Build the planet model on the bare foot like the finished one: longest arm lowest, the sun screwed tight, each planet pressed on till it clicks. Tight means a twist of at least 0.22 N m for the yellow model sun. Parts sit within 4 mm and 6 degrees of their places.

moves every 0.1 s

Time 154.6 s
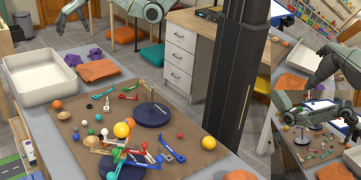C532 R422625592500600500408500461115t519487648i527625649m505626650r484626645e524596578

hold
B500500502
B498500507
B496500514
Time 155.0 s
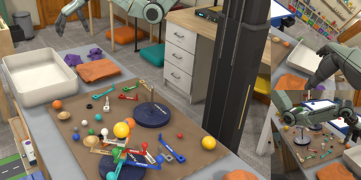C532 R422625590500600500408500460115t519487648i527625649m505626650r484626645e524596578

B495500520
R501499499 B493500526
B491500533
R500500499 B490500539
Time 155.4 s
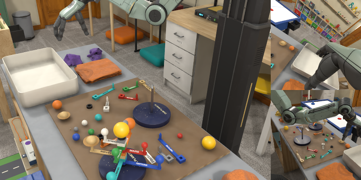C532 R424625575500600500412500452115t519487648i527625649m505626650r484626645e526596573

B489500544
B488499548
B486499553
B485499556
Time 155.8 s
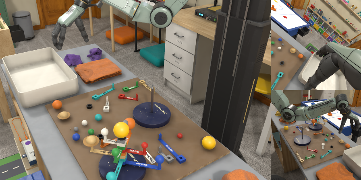C532 R429625550500600500421500439115t519487648i527625649m505626650r484626645e530596564

R501499499 B485499559
B484499562
B483499564
B483499566
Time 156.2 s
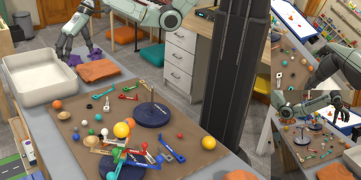C532 R440625524500600500433500426115t519487648i527625649m505626650r484626645e537596554

B483499567
B482499567
B483499566
B483499565
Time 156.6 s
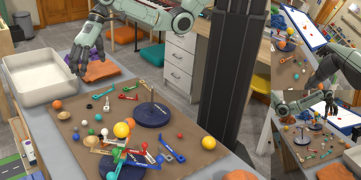C532 R461624492500600500452500412115t519487648i527625649m505626650r484626645e547596545

B484499563
B484499561
B485499558
B486499554
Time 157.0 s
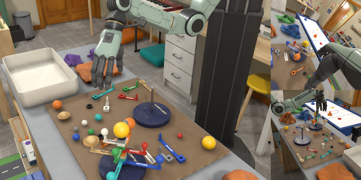C532 R483624471500600500469500405115t519487648i527625649m505626650r484626645e558596539

B487499549
B488499544
R499500501 B490499539
B491499534
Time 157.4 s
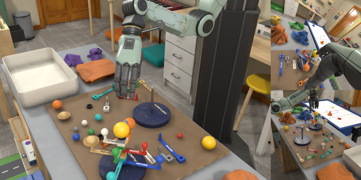C532 R501624459500600500482500402115t519487648i527625649m505626650r484626645e567596536

B493499528
B494499522
R499500500 B496499516
B498499509
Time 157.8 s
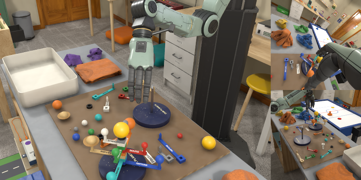C532 R509624454500600500488500401115t519487648i527625649m505626650r484626645e571596535

hold
R499501500 B500499497
B500499491
B500499484
